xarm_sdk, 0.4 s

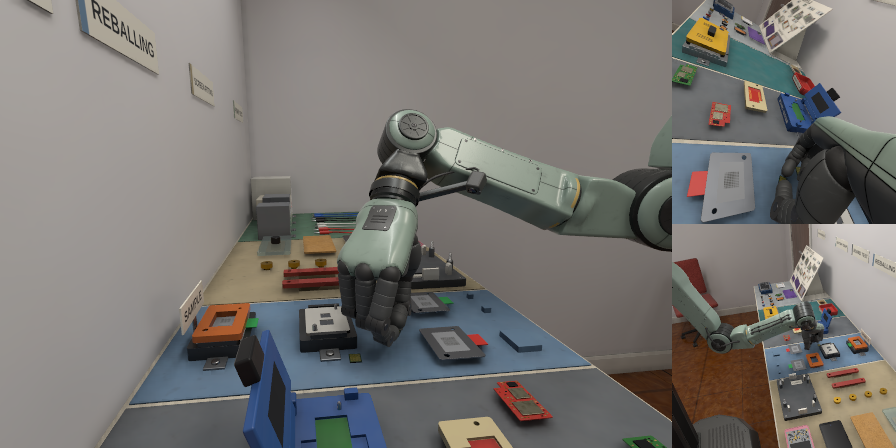R 615 -70 16, -4 1 -100, 67 74 -2, 0, tips 22 43 128, 24 70 131, 8 52 85, -13 49 76. Base. Camera 764 299 234, -21 -96 -20, -98 22 -2
arm.set_servo_cartesian([614.7, -69.8, 16.1, -178.9, -2.4, 137.5])
arm.set_gripper_position(0)
arm.move_thumb(21.8, 42.7, 128.5)
arm.move_index(24.2, 69.8, 130.9)
arm.move_middle(8.3, 52.2, 84.9)
arm.move_ring(-13.5, 48.7, 75.8)
base.move(0.0, 0.0, 0.0)

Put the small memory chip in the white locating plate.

arm.set_servo_cartesian([631.8, -84.5, 26.3, -178.9, -2.6, 120.9])
arm.move_thumb(22.7, 43.4, 128.2)
arm.move_index(24.2, 68.3, 130.3)
arm.move_middle(8.2, 52.3, 84.8)
arm.move_ring(-13.5, 48.7, 76.4)
